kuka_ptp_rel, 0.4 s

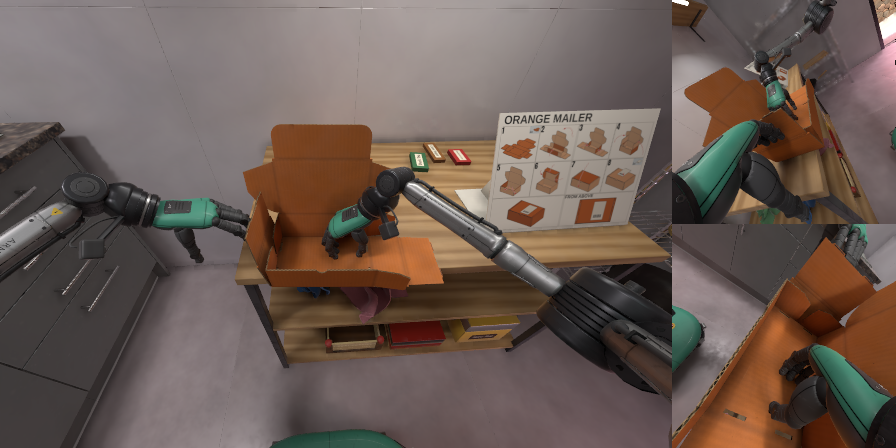R joints 55 29 -53 85 73 -74 -42, 515 -63 801, -1 -11 -99, 14 98 -12, 41, tips 15 19 124, 21 76 126, 4 74 125, -13 75 121, -28 77 109. L joints 41 60 -37 98 -70 63 119, 484 194 881, 5 -27 -96, -22 94 -28, 96, tips 15 12 123, 21 -101 125, 4 -105 125, -13 -107 122, -28 -104 102. Torso joints 234. Base. Head -4 38. Camera 143 -6 1287, 70 -5 -72, -7 -100 1

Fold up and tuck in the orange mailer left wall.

R: PTP_REL {A1 -0.01, A2 0.05, A3 -0.01, A4 0.18, A5 -0.05, A6 -0.01, A7 0.13}
R: GRIP(43.4)
R: SET_index({index_x 0.3, index_y -1.1, index_z 0.1})
L: PTP_REL {A1 6.62, A2 -4.50, A3 -1.73, A4 -3.51, A5 -1.18, A6 7.18, A7 -0.49}
L: SET_index({index_x -0.5, index_y -4.4, index_z -1.2})
